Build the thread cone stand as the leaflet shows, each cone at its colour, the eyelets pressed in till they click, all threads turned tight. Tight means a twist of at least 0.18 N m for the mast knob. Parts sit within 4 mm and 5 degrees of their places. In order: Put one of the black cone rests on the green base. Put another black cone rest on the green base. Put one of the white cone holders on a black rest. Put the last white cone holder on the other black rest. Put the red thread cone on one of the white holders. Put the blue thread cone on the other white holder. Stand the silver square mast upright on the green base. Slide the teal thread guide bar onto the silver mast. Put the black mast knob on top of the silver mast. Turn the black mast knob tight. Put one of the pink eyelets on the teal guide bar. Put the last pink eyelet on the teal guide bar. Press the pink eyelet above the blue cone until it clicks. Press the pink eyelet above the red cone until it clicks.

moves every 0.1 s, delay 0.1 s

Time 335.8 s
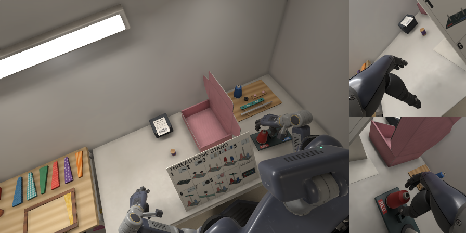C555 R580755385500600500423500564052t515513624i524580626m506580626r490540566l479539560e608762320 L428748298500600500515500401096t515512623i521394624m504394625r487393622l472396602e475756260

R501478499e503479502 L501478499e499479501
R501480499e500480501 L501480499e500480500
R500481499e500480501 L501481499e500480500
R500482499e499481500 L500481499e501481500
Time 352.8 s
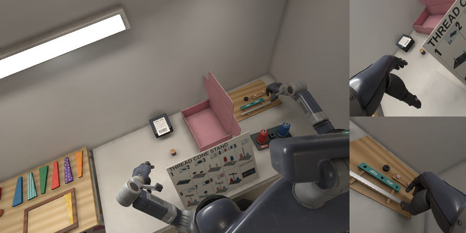C555 R604765446498600506465494593015t515526624i515567625m506544574r490540566l479539559e639724346 L435731322500600500498500400096t515512623i521394624m504394625r487393622l472396602e475737275

Re520478506
Re519476507
Re518474508
Re516473510
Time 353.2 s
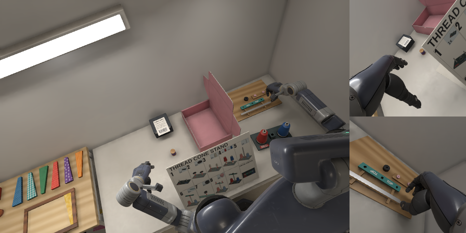C555 R604765446498600506465494593015t515526624i515567625m506544574r490540566l479539559e648715348 L435731322500600500498500400096t515512623i521394624m504394625r487393622l472396602e475737275

Re514472510
Re508480508
hold
hold
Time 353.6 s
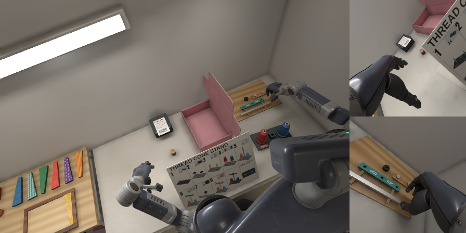C555 R604765446498600506465494593015t515526624i515567625m506544574r490540566l479539559e654704352 L435731322500600500498500400096t515512623i521394624m504394625r487393622l472396602e475737275

R499507499500499500500
R499515500
R499522500
R499525500t500504500i500497500
